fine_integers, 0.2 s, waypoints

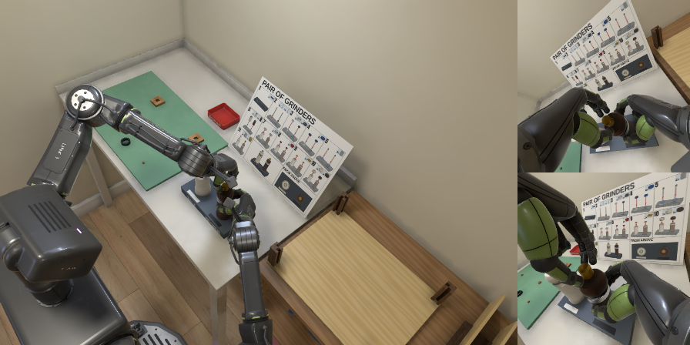R 519 94 109, -12 81 -57, 99 15 0, 41, tips 15 17 125, 24 73 126, 6 73 124, -10 43 56, -22 42 51. L 517 102 185, 0 0 -100, -97 -26 0, 28, tips 15 -25 124, 24 -68 125, 6 -69 125, -10 -40 65, -21 -39 58. Base. Camera 82 -447 1113, 46 44 -78, 75 -65 7
51871,9391,10901,-15028,-17390,-7797,4112,1540,1706,12458,2354,7313,12562,555,7324,12441,-1019,4273,5568,-2184,4154,5124,51745,10163,18540,-24913,19118,46,2807,1473,-2523,12400,2413,-6806,12526,601,-6854,12500,-1005,-3977,6528,-2134,-3856,5832,0,0,0

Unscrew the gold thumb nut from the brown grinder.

51886,9442,10894,-15027,-17387,-7801,2660,1657,4908,11560,2204,5852,12235,536,5708,11914,-1054,4222,5606,-2110,4064,5214,51849,10225,18427,-20083,24149,43,2799,1461,-2472,12396,2412,-6811,12524,603,-6907,12496,-1009,-3981,6615,-2132,-3840,5930,-9,14,1
